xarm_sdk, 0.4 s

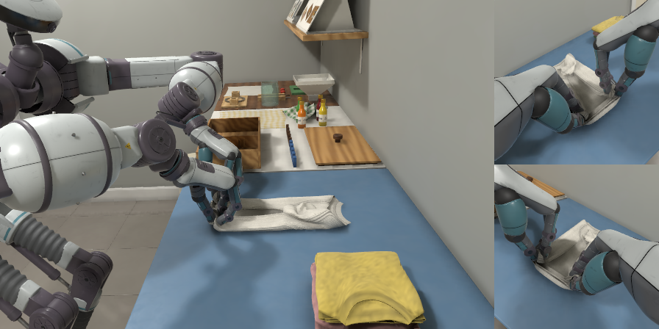R 667 -138 38, -7 24 -97, 92 40 4, 0, tips 21 48 154, 30 68 156, 6 68 154. L 651 -33 39, 1 -25 -97, -99 11 -4, 0, tips 21 -48 153, 30 -64 155, 6 -64 153. Base. Camera 911 -921 479, -19 91 -37, 98 19 -5
right.set_servo_cartesian([667.3, -137.9, 38.5, 177.9, -14.1, 114.0])
right.set_gripper_position(0)
right.move_thumb(21.1, 48.3, 154.4)
right.move_index(29.7, 68.1, 155.6)
right.move_middle(5.6, 67.7, 154.2)
left.set_servo_cartesian([651.1, -32.9, 39.4, -177.8, -14.3, -97.0])
left.set_gripper_position(0)
left.move_thumb(20.8, -47.6, 153.1)
left.move_index(29.8, -64.0, 155.2)
left.move_middle(6.4, -64.4, 152.6)
base.move(0.0, 0.0, 0.0)

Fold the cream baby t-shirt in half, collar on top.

right.set_servo_cartesian([689.3, -134.4, 76.6, 181.1, -14.8, 113.2])
right.move_thumb(23.7, 70.3, 146.7)
right.move_index(29.0, 53.5, 149.8)
right.move_middle(6.0, 63.0, 152.2)
left.set_servo_cartesian([673.7, -29.3, 77.8, -181.0, -15.3, -96.2])
left.move_thumb(23.2, -64.7, 146.8)
left.move_index(28.9, -50.9, 150.2)
left.move_middle(5.8, -62.9, 151.9)
